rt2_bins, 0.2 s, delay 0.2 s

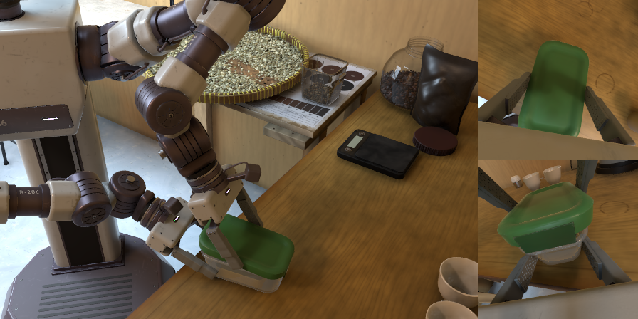R 409 366 19, 49 77 -41, 85 -53 0, 76. L 436 408 81, 27 42 -87, 85 -53 0, 97. Camera 1045 280 738, -79 15 -60, 18 98 1

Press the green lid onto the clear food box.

0 128 128 128 128 128 128 93 128 128 125 136 124 128 45
